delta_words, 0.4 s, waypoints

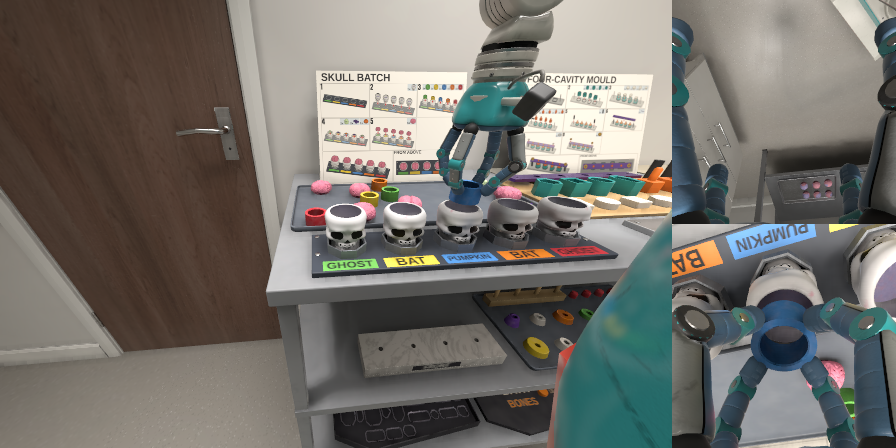R 196 105 320, 0 100 1, -58 0 81, 37, tips 0 -25 123, 25 0 122, 0 25 122, -25 0 123. L -489 -51 -96, 0 100 0, 75 0 66, 126, tips 0 73 123, 73 0 123, 0 -73 123, -73 0 123. Base. Head -41 29. Camera 214, 0 48 88, 100 0 0

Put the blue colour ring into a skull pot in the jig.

R down 6 tipaway 0 close 15t500504499i494500498m500494498r506500498 L right 0 B500500500
